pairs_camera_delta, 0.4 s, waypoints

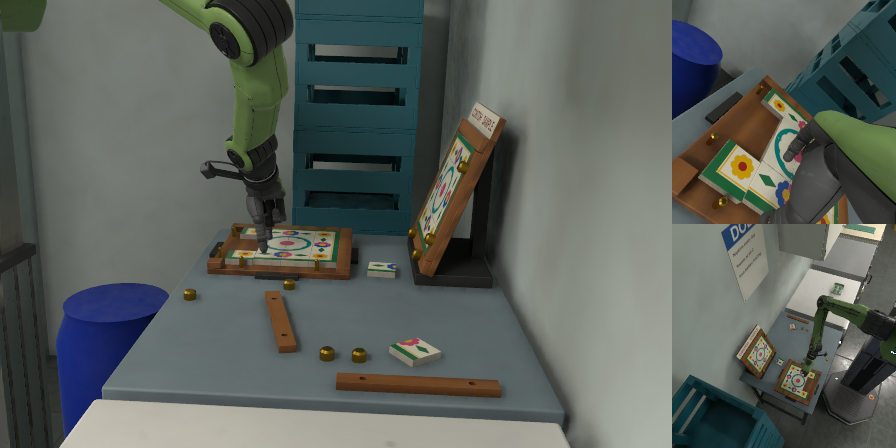R -131 28 1294, 10 96 26, 4 -27 96, 42, tips 15 8 124, 15 85 125, 6 44 74, -10 40 66. Base. Camera 1283, 3 -96 -27

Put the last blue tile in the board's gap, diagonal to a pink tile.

position x=+150 y=-30 z=-12 rotation rx=+0.8 ry=-3.3 rz=+10.0 grip=-1 thumb thumb_x=+0 thumb_y=+1 thumb_z=+0 index index_x=+0 index_y=+0 index_z=+0 middle middle_x=+0 middle_y=+0 middle_z=+0 ring ring_x=+0 ring_y=+0 ring_z=+0 | base forward=+0 left=+0 turn_left=+0.0
